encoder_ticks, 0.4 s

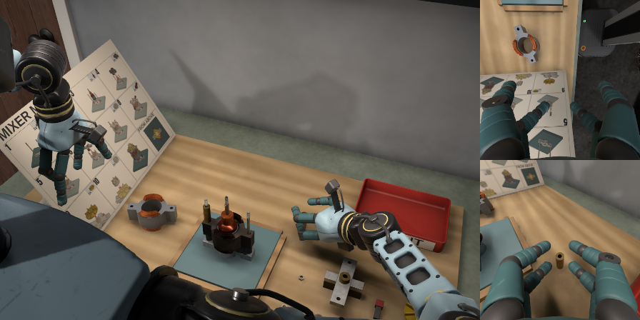R joints 48 62 -72 88 -46 26 -164, 575 -214 62, 53 69 -50, 79 -61 0, 25, tips 19 -21 131, 19 21 131, -19 21 131, -19 -21 131. L joints 103 59 -94 123 -80 92 -119, 393 194 211, 0 -1 -100, -100 6 0, 112, tips 19 64 132, 19 -71 129, -19 -24 131, -19 24 131. Torso joints 753. Base. Camera -116 -324 780, 72 27 -64, 34 -94 -1
2598,2752,1227,3045,1524,2341,181,25,19,-21,131,19,21,131,-19,21,131,-19,-21,131,3219,2720,978,3449,1134,3092,692,112,19,64,132,19,-71,129,-19,-24,131,-19,24,131,753,0,0,2048

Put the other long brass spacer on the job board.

2822,2855,1126,3196,1253,2467,616,26,19,-21,131,19,21,132,-19,21,131,-19,-21,131,3219,2720,978,3448,1134,3092,691,112,19,64,131,19,-71,129,-19,-24,132,-19,24,131,753,0,0,2048
